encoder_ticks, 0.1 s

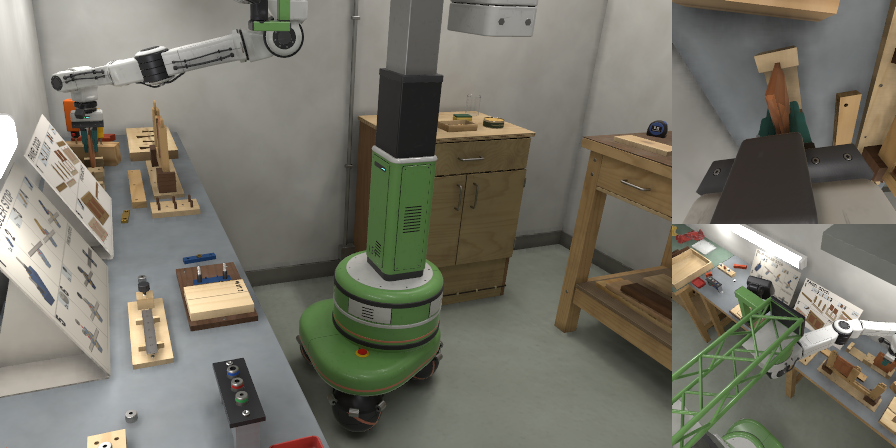R joints 10 75 89 34 -81 -78 45, 888 -341 95, 0 0 -100, -100 0 0, 18. Torso joints 503. Base. Camera 790 1682 622, -33 -86 -38, -94 34 4
2157,2907,3065,2437,1126,1156,2562,18,503,0,0,2048

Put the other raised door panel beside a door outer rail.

2152,2911,3064,2448,1126,1150,2557,0,503,0,0,2048
